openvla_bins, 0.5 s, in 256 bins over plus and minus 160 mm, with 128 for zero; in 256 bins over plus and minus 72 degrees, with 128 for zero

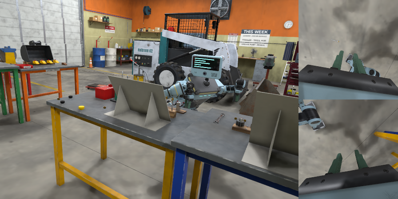R 364 66 1923, -6 96 27, 36 28 -89, 40. L 990 7 2269, -5 96 28, -66 18 -73, 30. Base. Camera 1269, 6 -96 -27

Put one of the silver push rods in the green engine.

128 133 130 127 128 128 93 127 133 130 127 128 128 70 128 128 128
